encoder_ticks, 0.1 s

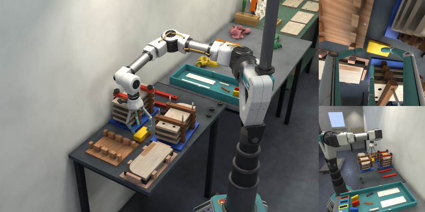R joints 95 39 -108 83 -81 81 4, 545 -170 87, -12 -1 -99, -78 -61 10, 68, tips 0 -40 199, 35 20 199, -35 20 200. Torso joints 362. Base. Camera 631 1566 1437, -9 -82 -57, -99 11 0
3134,2497,825,2994,1124,2968,2095,68,0,-40,199,35,20,199,-35,20,200,362,0,0,2048

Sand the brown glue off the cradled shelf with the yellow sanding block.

3128,2552,823,3075,1048,2900,1987,68,0,-41,200,35,20,199,-35,20,200,362,0,0,2048
